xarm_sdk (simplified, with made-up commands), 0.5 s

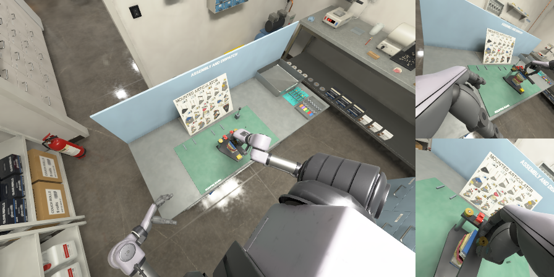R 291 -406 165, 3 0 -100, 98 -20 3, 16, tips 14 31 124, 22 63 125, 5 62 125, -12 42 56, -28 39 51. L 298 94 244, -50 -67 -55, -86 47 21, 96, tips 15 12 123, 26 -105 124, 5 -106 125, -16 -106 122, -40 -102 103. Base. Head -48 66. Camera 200 -44 962, 27 -30 -91, -74 -67 0
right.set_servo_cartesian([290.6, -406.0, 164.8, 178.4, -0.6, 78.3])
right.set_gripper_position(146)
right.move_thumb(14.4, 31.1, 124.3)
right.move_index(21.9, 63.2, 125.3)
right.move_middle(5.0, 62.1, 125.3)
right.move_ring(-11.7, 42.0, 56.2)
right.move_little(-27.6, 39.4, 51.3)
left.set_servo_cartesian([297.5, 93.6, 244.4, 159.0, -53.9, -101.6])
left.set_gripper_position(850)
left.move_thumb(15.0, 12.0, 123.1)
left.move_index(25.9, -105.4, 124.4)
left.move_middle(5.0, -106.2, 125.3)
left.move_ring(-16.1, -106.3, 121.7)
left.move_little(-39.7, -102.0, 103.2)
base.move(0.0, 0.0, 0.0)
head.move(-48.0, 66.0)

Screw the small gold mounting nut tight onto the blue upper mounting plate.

right.set_servo_cartesian([293.0, -403.9, 164.1, 178.0, 0.0, 10.6])
right.set_gripper_position(16)
right.move_thumb(16.6, 47.6, 119.2)
right.move_index(20.9, 55.4, 123.1)
right.move_middle(5.0, 53.4, 121.6)
right.move_ring(-11.6, 42.0, 56.2)
right.move_little(-27.4, 39.4, 51.2)
left.set_servo_cartesian([297.9, 93.2, 244.2, 159.0, -53.9, -101.6])
base.move(0.1, -0.2, 0.0)
